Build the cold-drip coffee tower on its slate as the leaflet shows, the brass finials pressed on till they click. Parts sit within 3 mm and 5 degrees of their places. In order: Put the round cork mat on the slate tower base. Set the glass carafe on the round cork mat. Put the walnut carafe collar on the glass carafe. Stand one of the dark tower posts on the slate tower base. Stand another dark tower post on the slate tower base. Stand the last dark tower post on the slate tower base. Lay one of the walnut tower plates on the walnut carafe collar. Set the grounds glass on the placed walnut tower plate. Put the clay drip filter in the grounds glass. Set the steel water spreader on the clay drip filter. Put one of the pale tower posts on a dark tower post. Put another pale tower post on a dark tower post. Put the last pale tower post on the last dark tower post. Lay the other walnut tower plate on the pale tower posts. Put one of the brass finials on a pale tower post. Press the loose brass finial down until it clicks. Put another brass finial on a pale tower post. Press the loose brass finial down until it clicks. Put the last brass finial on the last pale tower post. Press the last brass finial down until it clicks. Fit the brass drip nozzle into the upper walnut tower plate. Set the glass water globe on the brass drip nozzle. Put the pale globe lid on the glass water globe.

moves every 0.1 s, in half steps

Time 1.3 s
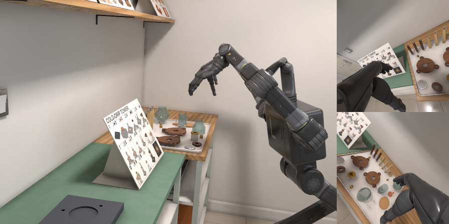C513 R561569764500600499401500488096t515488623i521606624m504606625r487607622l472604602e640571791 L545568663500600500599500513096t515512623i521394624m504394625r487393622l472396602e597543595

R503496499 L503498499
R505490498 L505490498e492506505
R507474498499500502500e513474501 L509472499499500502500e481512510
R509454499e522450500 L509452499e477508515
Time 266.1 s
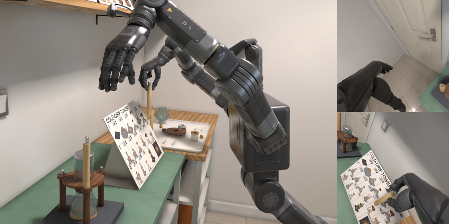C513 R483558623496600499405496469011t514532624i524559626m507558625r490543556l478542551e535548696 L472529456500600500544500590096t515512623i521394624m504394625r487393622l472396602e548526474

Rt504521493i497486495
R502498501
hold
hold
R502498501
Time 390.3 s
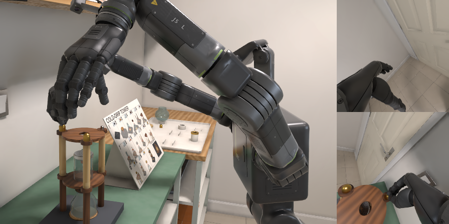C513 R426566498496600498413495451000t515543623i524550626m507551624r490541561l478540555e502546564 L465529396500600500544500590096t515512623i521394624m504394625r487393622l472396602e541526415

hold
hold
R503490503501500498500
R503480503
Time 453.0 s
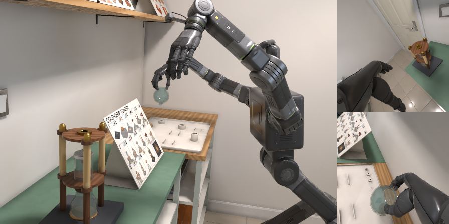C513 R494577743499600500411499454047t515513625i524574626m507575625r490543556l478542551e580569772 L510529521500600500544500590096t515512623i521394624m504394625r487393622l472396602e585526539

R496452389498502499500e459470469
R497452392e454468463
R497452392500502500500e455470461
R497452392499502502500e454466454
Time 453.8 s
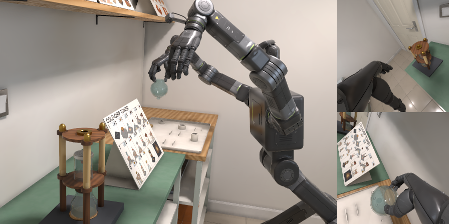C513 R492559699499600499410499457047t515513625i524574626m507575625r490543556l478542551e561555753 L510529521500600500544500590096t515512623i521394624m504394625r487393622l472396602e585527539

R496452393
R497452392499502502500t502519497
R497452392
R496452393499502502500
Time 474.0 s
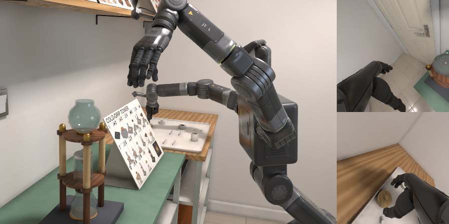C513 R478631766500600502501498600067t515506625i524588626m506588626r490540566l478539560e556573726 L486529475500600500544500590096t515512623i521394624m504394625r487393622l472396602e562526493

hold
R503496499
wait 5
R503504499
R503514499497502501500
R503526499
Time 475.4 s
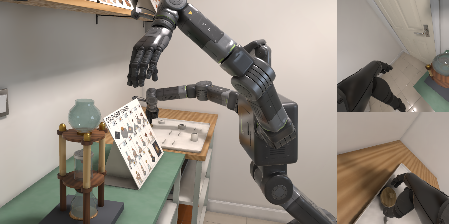C513 R478639766500600501502499600067t515506625i524588626m506587626r490540566l478539560e555576725 L486529475500600500544500590096t515512623i521394624m504394625r487393622l472396602e562526493

R503506499t500505500
Rt500504500i500497500m500495500
Rt500504500i500497500m500494500
Rt500504500i500497500m500494500
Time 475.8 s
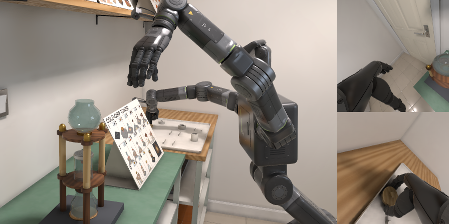C513 R478640766500600501502499600056t515511625i524584626m506580626r490540566l478539560e555576725 L486529475500600500544500590096t515512623i521394624m504394625r487393622l472396602e562526493

Rt500504500i500496500m500494500
Rt500499500i500496500m500499500
Ri500496500
Ri500495500m500500499
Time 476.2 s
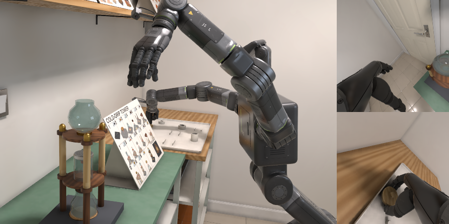C513 R478640766500600501502499600053t515511625i524580626m506578626r490540566l478539560e555576725 L486529475500600500544500590096t515512623i521394624m504394625r487393622l472396602e562526493

Ri500494499
Rt500503499i500498499m500498499
Rt501510499i499497499m500495499r500500499l501500499
Rt501516499i499495500m500493499r500500497l501500497
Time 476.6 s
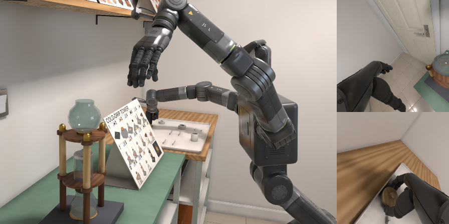C513 R478640766500600501502499600051t515511624i524578625m506576625r490540566l479539560e555576725 L486529475500600500544500590096t515512623i521394624m504394625r487393622l472396602e562526493

Rt501516499i499493500m500493499
Ri499491499m500492498r500500497l501500497
Rm500491498r500500497l501500498
Rl500500498
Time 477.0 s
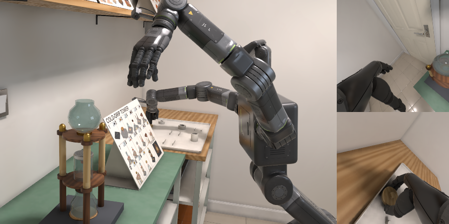C513 R478640766500600501502499600049t515512624i524577626m506576625r490540562l479539556e555576725 L486529475500600500544500590096t515512623i521394624m504394625r487393622l472396602e562526493

Rt501516498m500492498r500500497l500500498
R501494498
R501484498m500493498r500501497l500501498
R501470498
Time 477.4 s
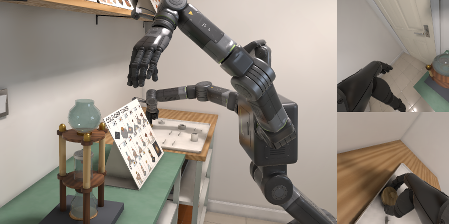C513 R478639766500600501502499600049t515512625i524577626m506575625r491540559l479540554e555576725 L486529475500600500544500590096t515512623i521394624m504394625r487393622l472396602e562526493

R502444494500498500500
R502422488500496500500t500516498r499501499l500501498e513468505
R500406466500490500500
R498404444500484500500
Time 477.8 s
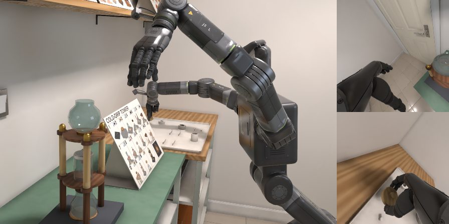C513 R478626764500600501498499600049t515512624i524577626m506575625r490542557l478541551e558570727 L486529475500600500544500590096t515512623i521394624m504394625r487393622l472396602e562526493

R497410424500480500500r500501499
R496418412500476500500
R494426405501472498500
R495432403499472497500
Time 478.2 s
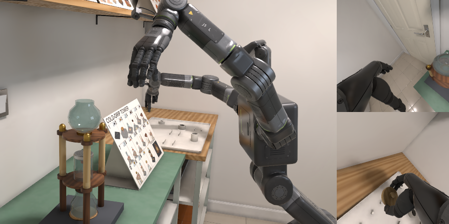C513 R477609747499600502482498598049t514512624i524577625m506576625r490542556l478541551e562566728 L486529475500600500544500590096t515512623i521394624m504394625r487393622l472396602e561526493

R494438399498470499500e498472493
R495440397498470499500e495470492
R496442395500470500500
R494442395500470500500
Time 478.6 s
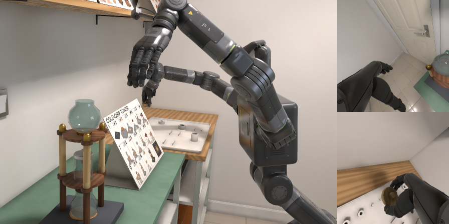C513 R476597726499600502462498592049t514512624i524577625m506576625r490542556l478541551e561561726 L486529475500600500544500590096t515512623i521394624m504394625r487393622l472396602e561526494

R495444397498470499500
R493442396498470499500
R495440397500470500500e475468475
R496442395500470500500e473462470
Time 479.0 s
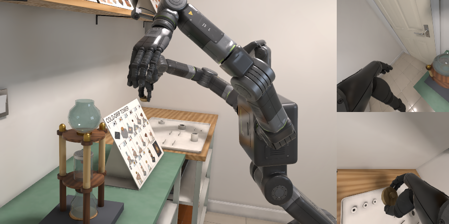C513 R474585705499600501443498582049t514512624i524577626m506576625r490542556l478541551e556556722 L486529475500600500544500590096t515512623i521394624m504394625r487393622l472396602e561526493

R496442395500470500500e474462468
R495442397498470499500
R495442397498470499500
R495444397500470500500
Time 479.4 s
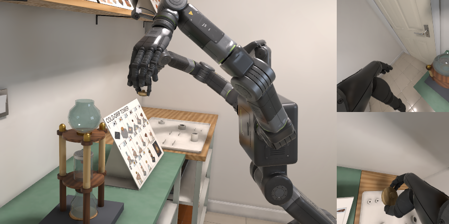C513 R473574683499600501427499568049t514512624i524577625m506576625r490542556l478541551e550548715 L486529475500600500544500590096t515512623i521394624m504394625r487393622l472396602e562526493

R494444399500470500500e471464454
R495442397499470502500t502516498m500492498e472462450
R494442399497470501500e474462447
R495442397498470499500
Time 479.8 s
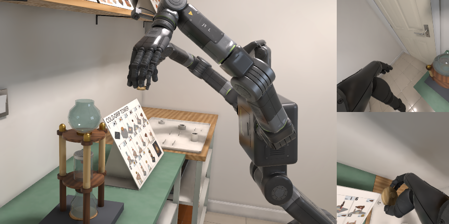C513 R471563662499600501414499551049t515512624i524577626m506575625r490542556l478541551e544541705 L486529475500600500544500590096t515512623i521394624m504394625r487393622l472396602e561526493

R494442399500470500500
R494442399499470502500
R496442400499470502500
R496442400500470500500e482466426
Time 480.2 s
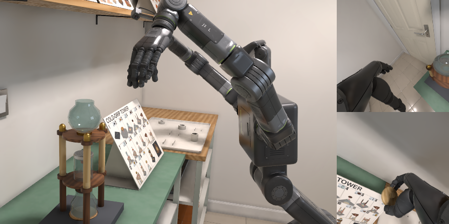C513 R469551641499600500405499531049t515512624i524577626m506575625r490542556l478541551e538534691 L486529475500600500544500590096t515512623i521394624m504394625r487393622l472396602e561527493

R494442399500470500500e484468421
R495444402499470502500e484472419
R495448408499472502500e488478420
R495452419499476502500e494480422
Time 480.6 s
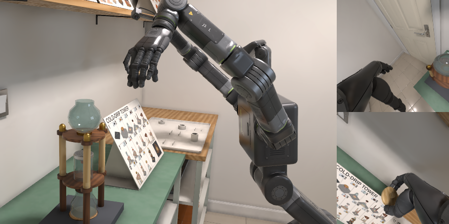C513 R468540620499600501401499510049t515512624i524577626m506575625r490542556l478541551e535528675 L486529475500600500544500590096t515512623i521394624m504394625r487393622l472396602e562526493

R500464440499482502500
R500476461499488502500
R501484481497494501500
R501492492498496499500
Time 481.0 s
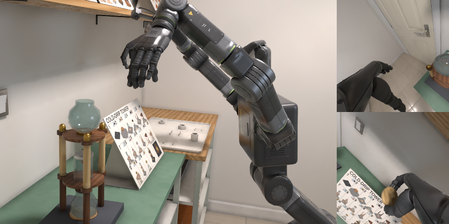C513 R467535610499600500400499501049t515512624i524577626m506575625r490542556l478541551e535526665 L486529475500600500544500590096t515512623i521394624m504394625r487393622l472396602e561526494

R503496499
hold
hold
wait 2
R502498507
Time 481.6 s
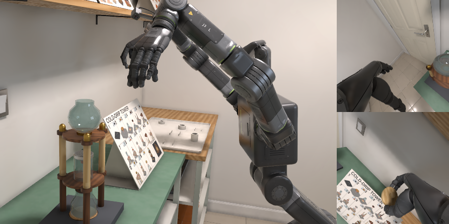C513 R467535610499600500400499500049t515512624i524577626m506575625r490542556l478541551e535526665 L486529475500600500544500590096t515512623i521394624m504394625r487393622l472396602e561526494

hold
hold
R503498503t500516498i500492499
hold
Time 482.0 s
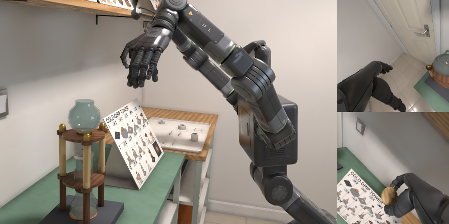C513 R467535610499600500400499500049t515512624i524577626m506575625r490542556l478541551e535526665 L486529475500600500544500590096t515512623i521394624m504394625r487393622l472396602e561527494

hold
B500501500
B502506500
B505515500
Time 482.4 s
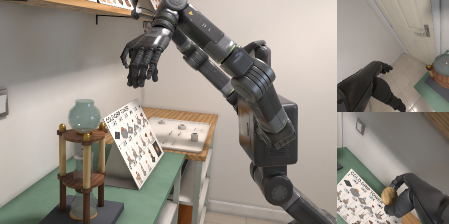C513 R467535610499600500400499500049t515512624i525577626m506576625r490542556l478541551e534526664 L486529475500600500544501590096t515512623i521394624m504394625r487393622l472396602e561527493

B508525500
B511535500
R502500490 B514543500
B516550500
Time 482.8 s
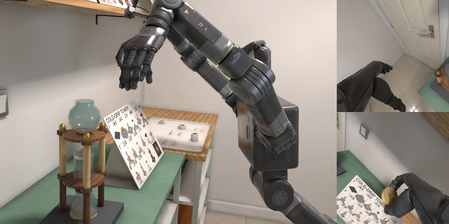C513 R463535596499600500400499500049t515512624i525577626m506576625r490542556l478541551e530526650 L482529461500600500544501590096t515512623i521394624m504394625r487393622l472396602e557527479

B517555501
B519560501
B520562500
B519561500
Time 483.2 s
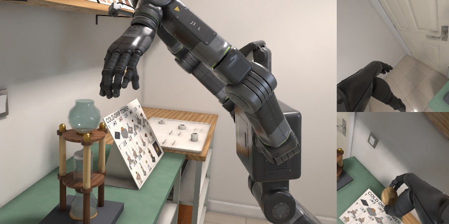C513 R456535571499600500400499500049t515512624i525577626m506576625r490542556l478541551e523526626 L475529435500600500544500590096t515512623i521394624m504394625r487393622l472396602e550527454

B519560500
Rt502516498 B518556500
B517552500
B514546500
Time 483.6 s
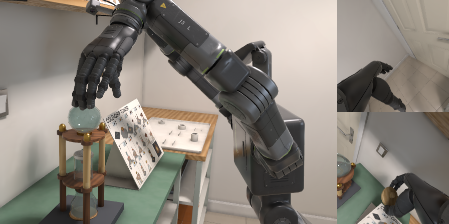C513 R449535546499600500400499500049t515512624i525577626m506575625r490542556l478541551e517526601 L468529410500600500544500590096t515512623i521394624m504394625r487393622l472396602e544526429

B512538500
B509529500
B506519501
B503508501
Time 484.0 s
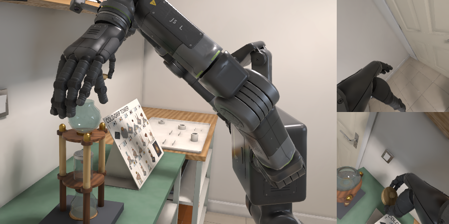C513 R445535532499600500400499500049t515512624i525577626m506575625r490542556l478541551e513526589 L465529397500600500544500590096t515512623i521394624m504394625r487393622l472396602e540526416

hold
hold
hold
hold
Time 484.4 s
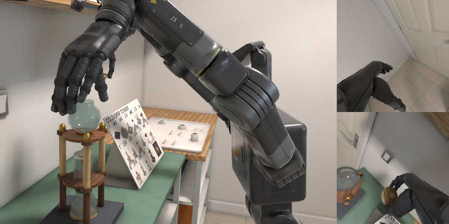C513 R446535534499600499400499500049t515512624i525577626m506575625r490542556l478541551e513526588 L465528398500600499544501590096t515512623i521394624m504394625r487393622l472396602e540526416

hold
hold
hold
hold
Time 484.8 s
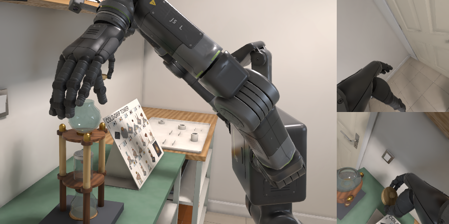C513 R445535532499600500400499500049t515512624i525577626m506575625r490542556l478541551e512526587 L465529396500600500544500590096t515512623i521394624m504394625r487393622l472396602e540527416

R503498493 L503496503
R502498477500498500500
R500496455500496500500
R497494437499494502500
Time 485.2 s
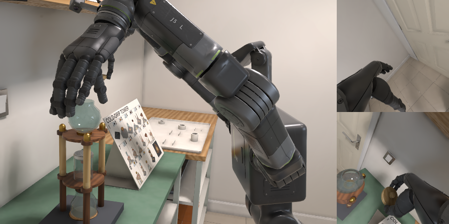C513 R445535528499600500400499498049t515512624i525577626m506575625r490542556l478541551e512526583 L465529397500600500544500590096t515512623i521394624m504394625r487393622l472396602e540527416

R496496417499492502500
R498498407499492502500
R497504402501492503500
R497512404501492503500
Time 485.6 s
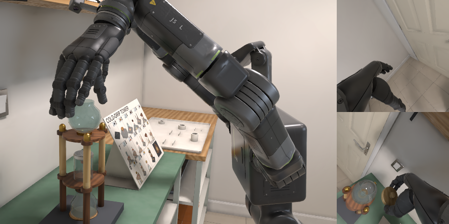C513 R444535509499600500400499493049t515512624i525577626m506575625r490542556l478541551e513527564 L465529396500600500544500590096t515512623i521394624m504394625r487393622l472396602e540527416

R497524419499494502500
R499530442499494502500
R500530468
R501526487
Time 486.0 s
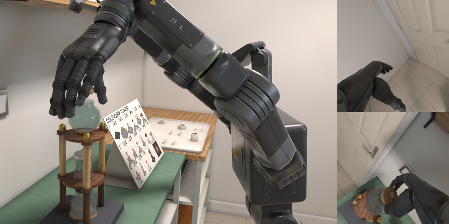C513 R443541495498600500401498488049t515512624i525577626m506575625r490542556l478541551e513531551 L465529396500600500544500590096t515512623i521394624m504394625r487393622l472396602e540526416

R502516501e495502509
R504508501e500498506
hold
hold
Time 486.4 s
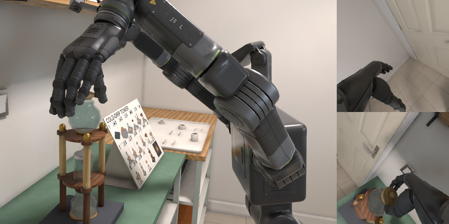C513 R443544494498600500401498488049t515512624i525577626m506575625r490542556l478541551e513531553 L465529397500600500544500590096t515512623i521394624m504394625r487393622l472396602e540526416

hold
hold
R502498505
hold
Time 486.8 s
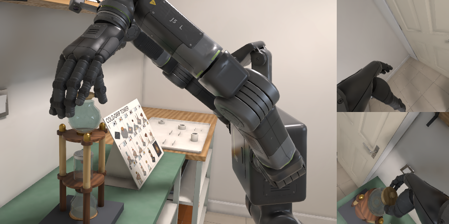C513 R443544494498600500401498488049t515512624i525577626m506575625r490542556l478541551e513531554 L465529396500600500544500590096t515512623i521394624m504394625r487393622l472396602e540526416

hold
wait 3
R503500503
R502504505
R502506505
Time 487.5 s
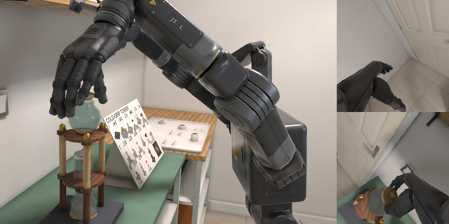C513 R443544495498600500401498488049t515512624i525577626m506575625r490542556l478541551e512531554 L465529396500600500544500590096t515512623i521394624m504394625r487393622l472396602e540526416

R502508505
R503508503
R503508503
R503506503
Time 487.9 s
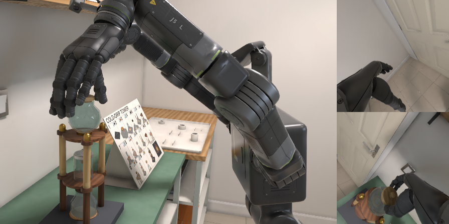C513 R443546495498600500401498488049t515512624i525577626m506575625r490542556l478541551e511531556 L465529396500600500544500590096t515512623i521394624m504394625r487393622l472396602e540526416

R503506503
R504504501
hold
hold
hold
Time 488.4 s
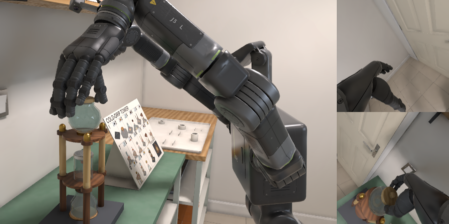C513 R443547495498600500401498488049t515512624i525577626m506575625r490542556l478541551e511532557 L465529396500600500544500590096t515512623i521394624m504394625r487393622l472396602e540526416

hold
R504500501
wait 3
Rt501508500i499496500m500496499
R501498503t499500500i500499500m500499500
Rt500499500i500501500m500501500
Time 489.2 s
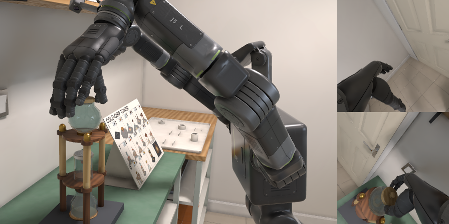C513 R443547495498600500401498488051t515511625i524578626m506576625r490542556l478541551e511532557 L465529396500600500544500590096t515512623i521394624m504394625r487393622l472396602e540527416

Rt500499500i500502500m500502500
Rt500499500i500503500m500502500
R503496503t500498500i500503500m500503500
Rt500495500i500506500m500507500r500500503l500500502
Rt500497500m500507500r500499504l500499503
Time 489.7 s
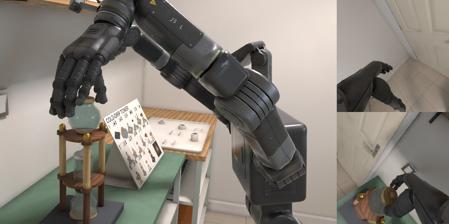C513 R443547495498600500401498488058t515508625i525582626m506581625r490542557l478541551e511532557 L465529396500600500544500590096t515512623i521394624m504394625r487393622l472396602e540526416

Rt501500500i499503500r500497504l501498506
Rt500502500r500499505
Rr500499505l500500503
Rr500500504l500500502
